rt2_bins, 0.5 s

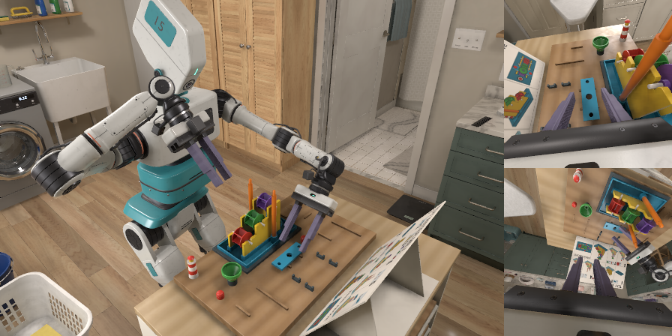R 455 -217 348, 64 4 -76, -5 100 1, 26. L 576 -59 79, -9 -70 -71, -99 12 1, 62. Camera 987 -792 832, -52 69 -51, 81 59 -3

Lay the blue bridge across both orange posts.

0 128 128 128 128 128 128 204 127 118 103 127 126 129 131
